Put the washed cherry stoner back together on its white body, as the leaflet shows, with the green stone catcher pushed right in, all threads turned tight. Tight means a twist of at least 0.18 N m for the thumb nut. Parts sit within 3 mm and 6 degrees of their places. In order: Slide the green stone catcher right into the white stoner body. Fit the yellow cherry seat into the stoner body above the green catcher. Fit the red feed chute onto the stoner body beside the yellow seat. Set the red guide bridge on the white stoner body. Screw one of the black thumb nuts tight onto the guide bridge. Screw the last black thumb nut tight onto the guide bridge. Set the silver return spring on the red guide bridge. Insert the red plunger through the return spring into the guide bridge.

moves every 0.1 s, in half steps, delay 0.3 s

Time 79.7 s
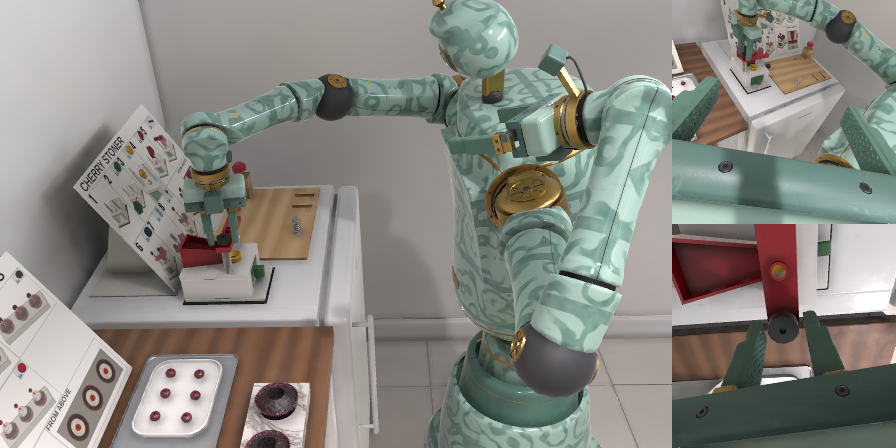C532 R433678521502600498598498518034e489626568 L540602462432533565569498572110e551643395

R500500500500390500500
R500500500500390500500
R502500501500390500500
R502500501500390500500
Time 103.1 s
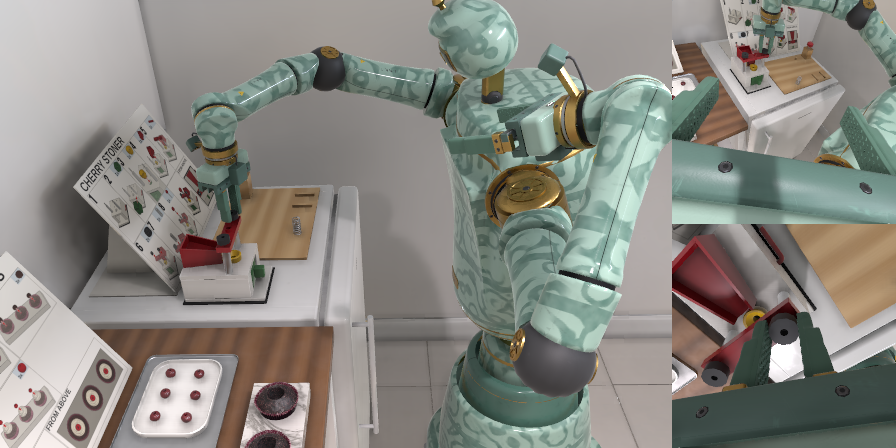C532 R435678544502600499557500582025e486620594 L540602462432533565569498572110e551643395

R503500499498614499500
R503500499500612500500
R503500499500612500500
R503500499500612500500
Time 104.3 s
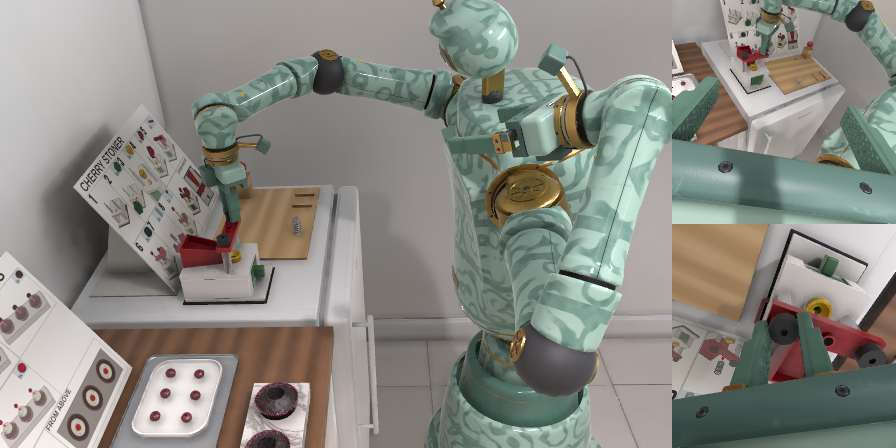C532 R435678544502600499550498413024e486622595 L540602462432533565569498572110e551643395

hold
R502498501
R502498501500492500500
R502498501500454500500
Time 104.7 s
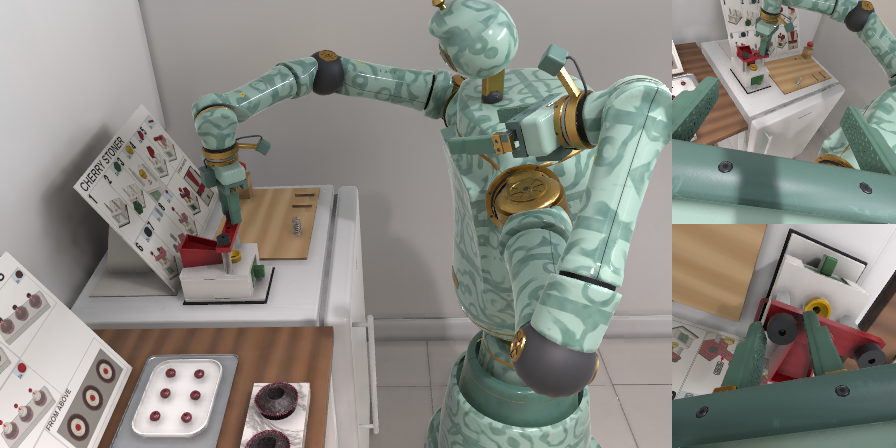C532 R435678543502600499550498413034e485623595 L540602462432533565569498572110e551643395

R500498500500412500500
R500498500500390500500
R502500501500384500500
R501500503500386500500
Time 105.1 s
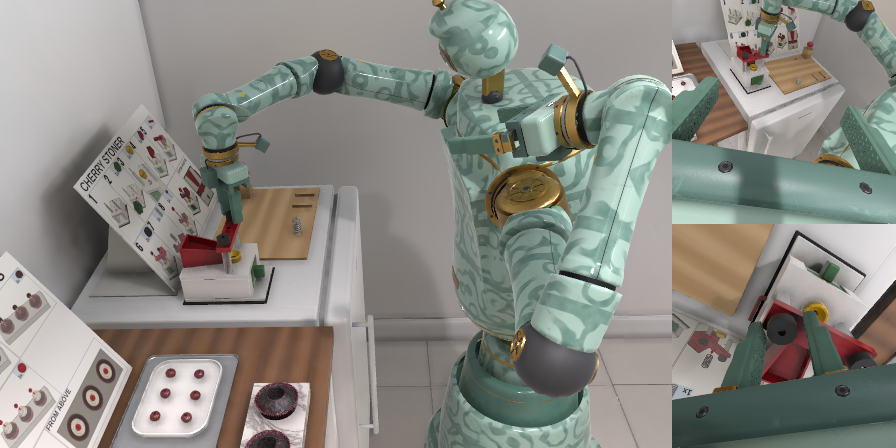C532 R435678544502600499567498426034e486622595 L540602462432533565569498572110e551643395

R499500502500386500500
R500498500500384500500
R502498501500386500500
R502498501500386500500
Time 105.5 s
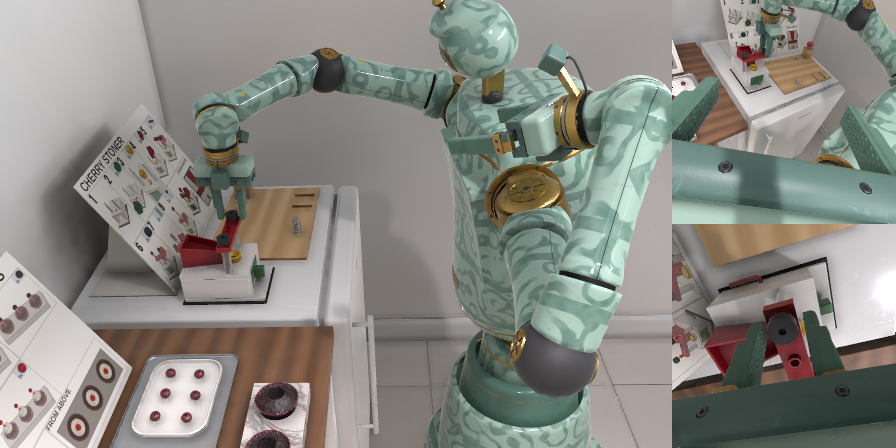C532 R435678544502600498600498498034e486621595 L540602462432533565569498572110e551643395

R500500500500384500500
R500500500500386500500
R500498500502386501500
R502498501500386500500
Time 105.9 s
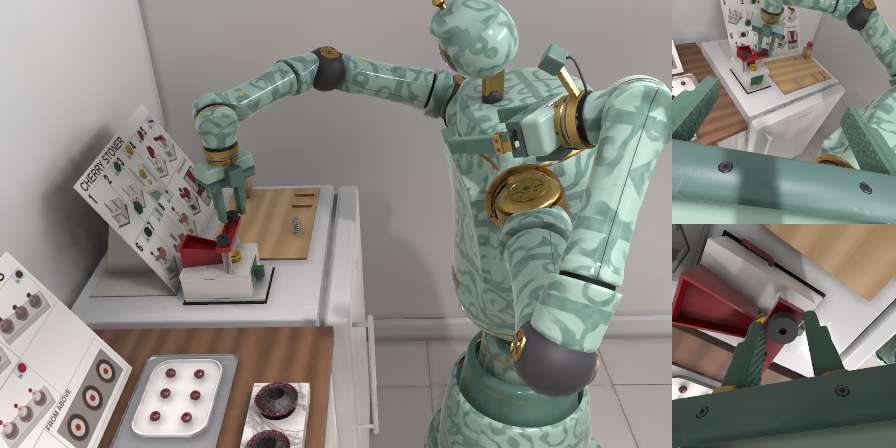C532 R435678544502600498569500572034e486621595 L540602462432533565569498572110e551643395

R502498501500386500500
R500500500500386500500
R500500500500384500500
R502500501500384500500
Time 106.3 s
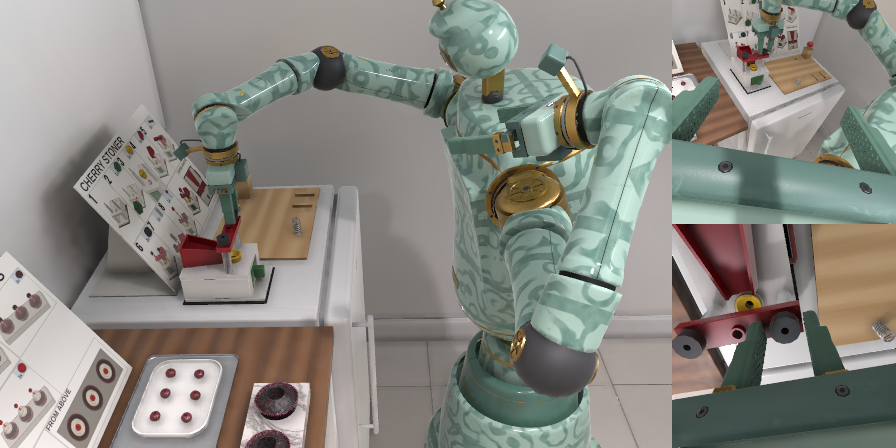C532 R435678544502600498494502600034e486620594 L540602462432533565569498572110e551643395

R502498501500384500500
R502498501500386500500
R500498500500384500500
R499500502500386500500
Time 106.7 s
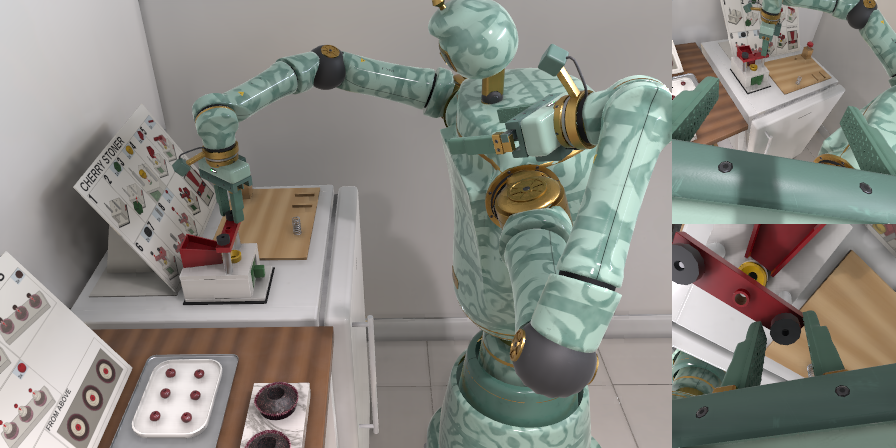C532 R435678544502600499423502564034e486619594 L540602462432533565569498572110e551643395

R499498502500386500500
R502498501500386500500
R502498501500386500500
R500500500500386500500
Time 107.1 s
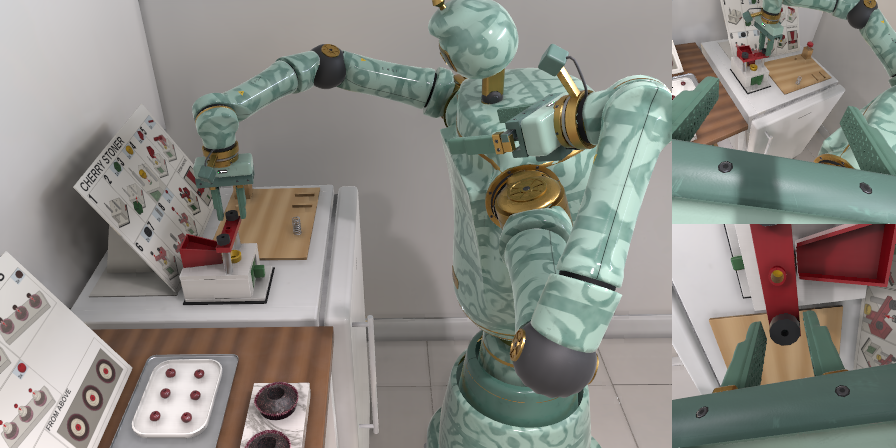C532 R435678544502600498401501487034e487619594 L540602462432533565569498572110e551643395

R500498500500384500500
R502498501500384500500
R502498501500392500500
R502500501500432500500
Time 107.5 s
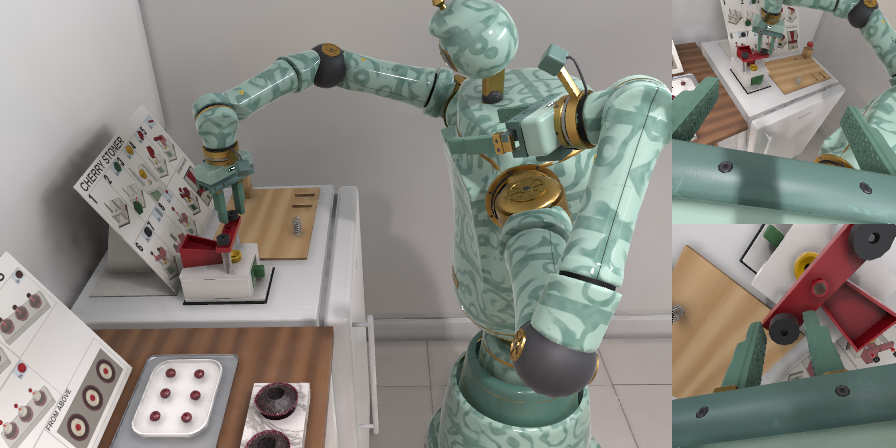C532 R435678544501600498442499418034e487619594 L540602462432533565569498572110e551643395

R500500500502472501500
hold
R500498500500500500465
hold
